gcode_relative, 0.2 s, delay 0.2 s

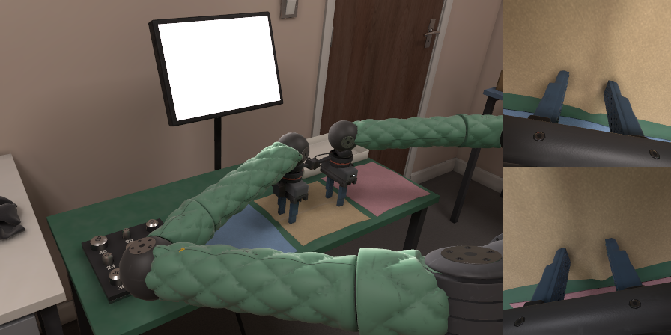R 738 76 13, 0 0 -100, 97 23 0, 41. L 695 251 13, 0 0 -100, -97 -24 0, 41. Base. Camera -249 696 727, 83 -29 -48, -31 -95 4

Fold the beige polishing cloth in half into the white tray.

T1 G91 G1 X0.0 Y0.0 Z0.0 A-0.2 B-0.1 C0.0 S35.3
T2 G91 G1 X0.0 Y0.0 Z0.0 A0.0 B0.0 C0.0 S34.9
